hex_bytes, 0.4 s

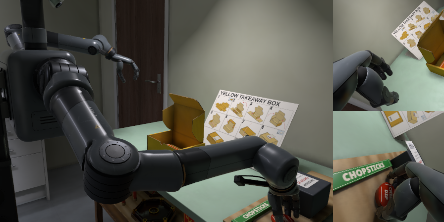R 315 433 593, 19 98 -11, 46 1 89, 65, tips 17 9 124, 29 101 125, 6 80 125, -16 80 121. L -184 144 1290, 20 98 4, -95 20 -24, 40, tips 17 -19 124, 26 -75 125, 6 -75 124, -15 -75 121. Base. Camera 1261, 0 23 97, 100 -2 0

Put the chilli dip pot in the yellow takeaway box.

80080080080080080077A8068707F37FD7AC80F8007EB7F77F985E80080080080080080080095B800800800800800800800800800800800800800800800
